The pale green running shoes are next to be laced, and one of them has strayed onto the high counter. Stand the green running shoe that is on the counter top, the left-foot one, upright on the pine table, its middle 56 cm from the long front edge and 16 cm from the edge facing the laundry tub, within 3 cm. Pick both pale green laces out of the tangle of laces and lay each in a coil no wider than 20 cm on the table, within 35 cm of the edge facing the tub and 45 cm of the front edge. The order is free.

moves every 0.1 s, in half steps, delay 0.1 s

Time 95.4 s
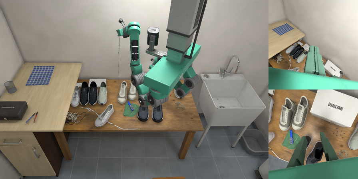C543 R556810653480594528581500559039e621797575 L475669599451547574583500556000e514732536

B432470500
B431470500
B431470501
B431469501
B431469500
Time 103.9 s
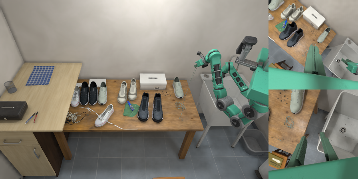C543 R712810628480594528580500559039e781797550 L637741590472581552588500548000e682764506

L572580483491500496500
L561582457493500495500
L547582441493500493500
L522584428491500494500
L497582425491500494500
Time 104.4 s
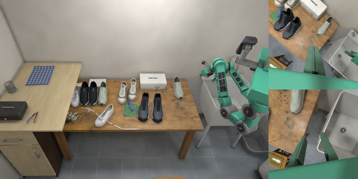C543 R712810628480594528580500559039e781797550 L652761582475585547588500548000e692777497

L469582431491500494500
L450582443489500494500
L434584465489500496500
L426582487491500496500
L428582515491500496500
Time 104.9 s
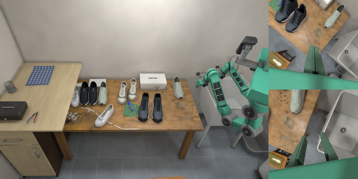C543 R712810628480594528580500559039e781797550 L642782569478589540588500548000e693787484

L436580538489498498500
L454580556490498500500
L475580568490500500500
L505582573491500498500
L527580570491500498500
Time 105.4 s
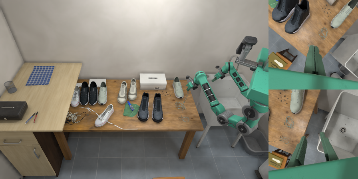C543 R712810628480594528580500559039e781797550 L630802580480593531588502548000e688790490

L552580557
L565580540498500502500
L574580511499498504500
L575580489
L564580462
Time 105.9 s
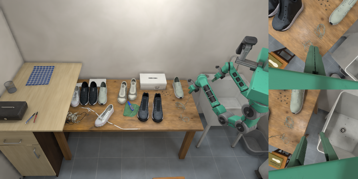C543 R712810628480594528580500559039e781797550 L644822590480594527587505549000e692794493

L550580445498500502500
L524582430
L503580426498500502500
L474580432
L453580442498500502500
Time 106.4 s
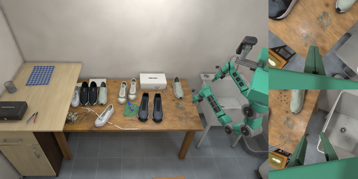C543 R712810628480594528580500559039e781797550 L651842575478594526587507549000e701802475

L436580464
L428578486498500502500
L427580511
L433578534
L450578555
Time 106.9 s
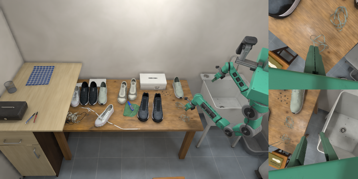C543 R712810628480594528580500559039e781797550 L635862570477594525587508549000e700805472

L471578569
L499578576
L524580575
L547578560
L564578544
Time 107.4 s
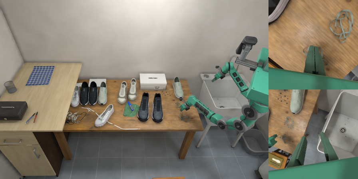C543 R712810628480594528580500559039e781797550 L633882586477594525587508549000e692804488

L566568521
L558558504500500500500
L544544493
L533532491
L517518494
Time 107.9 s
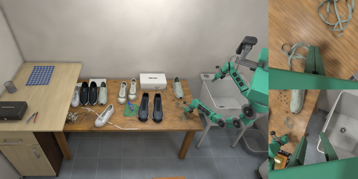C543 R712810628480594528580500559039e781797550 L646896589477594524586509549000e694804492

hold
L500500500
hold
hold
L500500500500500500514
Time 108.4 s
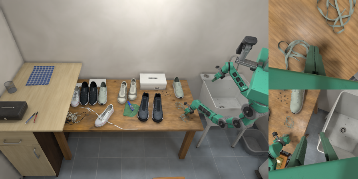C543 R712810628480594528580500559039e781797550 L648898589477594525587509549000e695805491

L500496498500500502519
L502484498
L502468498500500500526
L500450502
L498442500500500500524
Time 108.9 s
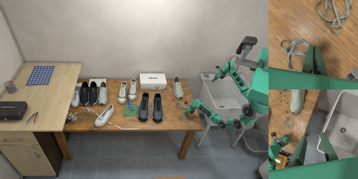C543 R712810628480594528580500559039e781797550 L648894588476594525586509549009e696805489

L500448500
L500464500
L500480500
hold
hold
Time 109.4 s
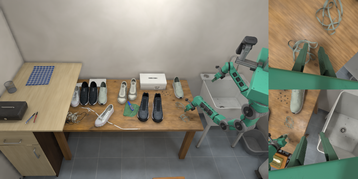C543 R712810628480594528580500559039e781797550 L648884589476594525587509549030e697805486

hold
hold
L494474499502500500506
L489444498504500499516
L483412497506500499500
L481396496508500500525
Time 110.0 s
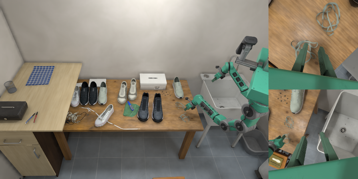C543 R712810628480594528580500559039e781797550 L646877588476593527587508549033e697805485

L479386496510502500500
L478384494510502500521
L479384496510502498500
L479384496508500498512
L479386496508500500500
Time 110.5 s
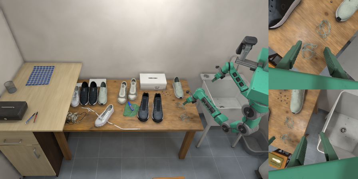C543 R712810628480594528580500559039e781797550 L641849587477591535587503549067e697804481

L479388496508500500510
L483410497508502498500
L487432498
L493466497502500500500
L498486500
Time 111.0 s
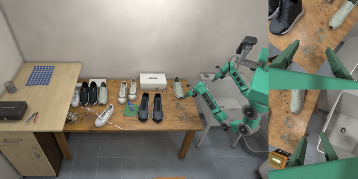C543 R712810628480594528580500559039e781797550 L637826586478589541588500548080e695801482

L500500500
hold
hold
hold
hold
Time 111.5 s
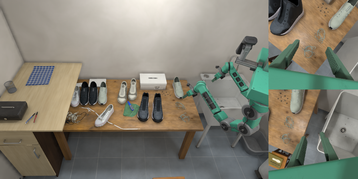C543 R712810628480594528580500559039e781797550 L637826586477588541587500549080e695800482

hold
hold
hold
hold
hold
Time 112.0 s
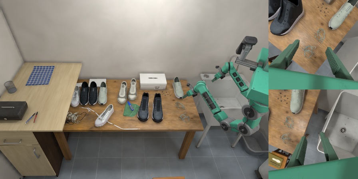C543 R712810628480594528580500559039e781797550 L637826586477588541587500549080e695800482

done
